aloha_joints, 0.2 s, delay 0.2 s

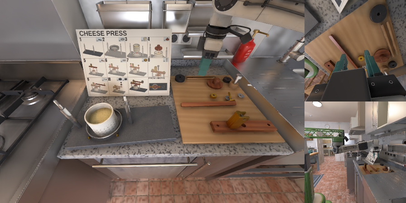R joints 57 97 -81 101 98 -97 -11, 864 -126 161, 0 0 -100, 83 -55 0, 46. Torso joints 358. Base. Head -14 48. Camera 519 176 409, 65 -16 -74, -24 -97 0
[0.992, 1.688, -1.422, 1.768, 1.715, -1.690, -0.192, 0.49, 0.358, 0.000, 0.000, 0.000, -0.245, 0.836]

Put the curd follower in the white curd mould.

[1.027, 1.629, -1.482, 1.561, 1.624, -1.658, -0.446, 0.49, 0.358, 0.000, 0.000, 0.000, -0.246, 0.837]
